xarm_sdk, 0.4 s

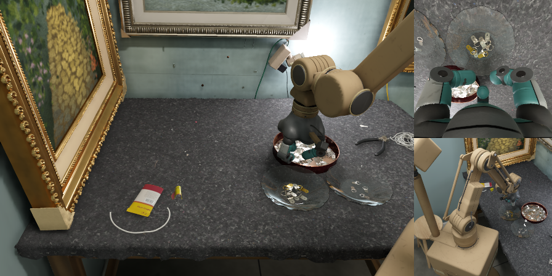R 445 -176 122, 0 0 -100, 90 44 0, 28, tips 0 -24 110, 21 12 109, -21 12 110. Camera 138 465 626, 57 -59 -57, -71 -70 2
arm.set_servo_cartesian([445.1, -175.7, 121.9, 180.0, 0.1, 115.9])
arm.set_gripper_position(180)
arm.move_thumb(0.0, -24.5, 109.6)
arm.move_index(21.0, 12.1, 109.5)
arm.move_middle(-21.4, 12.4, 109.6)

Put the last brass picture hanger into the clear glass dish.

arm.set_servo_cartesian([445.5, -175.5, 147.7, 179.9, 0.2, 115.9])
arm.set_gripper_position(186)
arm.move_thumb(0.0, -24.8, 109.4)
arm.move_index(21.3, 12.0, 109.4)
arm.move_middle(-22.4, 12.8, 109.3)
